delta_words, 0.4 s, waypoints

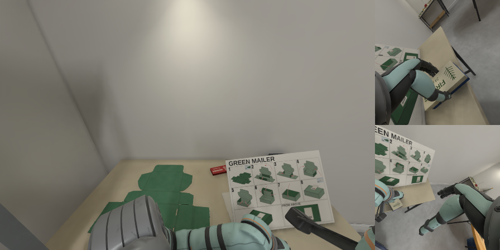R 235 303 83, 0 100 0, 88 0 48, 81, tips 13 -10 103, 18 89 104, 3 90 105. L 245 613 205, 0 100 0, -98 0 -19, 50, tips 13 -7 104, 18 -70 105, 3 -70 105. Base. Head 62 21. Camera 645, -4 40 91, 100 9 0

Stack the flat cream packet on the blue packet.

R left 1 L left 1 up 1 open 3t500501500i500499500m500499500 B500500500
